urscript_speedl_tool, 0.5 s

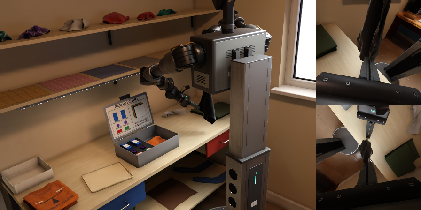R 300 588 1904, 0 100 0, -35 0 94, 2. L 220 775 1894, 84 54 -8, -10 0 -99, 2. Base. Camera 1746, -3 36 93, 100 7 0

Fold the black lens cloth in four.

speedl(in_tool([0.000, 0.000, 0.000, 0.00, 0.00, 0.00]), a=5) # right
rq_move(245) # right
speedl(in_tool([0.000, 0.000, 0.000, 0.00, 0.00, 0.00]), a=5) # left
rq_move(255) # left
set_base([0.000, 0.000, 0.003])
